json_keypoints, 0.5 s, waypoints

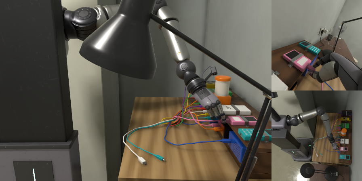R -143 -619 105, -5 -51 -86, -100 -1 6, 4, tips 15 28 104, 13 52 106, 6 38 52, -8 37 46. Base. Camera -808 -349 392, 96 1 -28, 0 -100 -1
{"arm": {"points": [-136.3, -558.1, 208.3, -130.6, -618.7, 104.2, -154.6, -618.9, 105.7], "thumb": [15.0, 28.1, 103.9], "index": [13.1, 51.6, 105.7], "middle": [5.9, 38.1, 51.7], "ring": [-8.3, 36.5, 46.0]}, "base": [0.0, 0.0, 0.000]}

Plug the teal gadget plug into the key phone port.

{"arm": {"points": [-140.0, -537.6, 246.7, -130.3, -588.6, 137.4, -160.2, -592.5, 140.8], "thumb": [13.1, 23.3, 104.1], "index": [12.6, 55.3, 104.7], "middle": [4.9, 37.0, 58.2], "ring": [-8.3, 34.2, 53.7]}, "base": [0.0, 0.1, 0.000]}
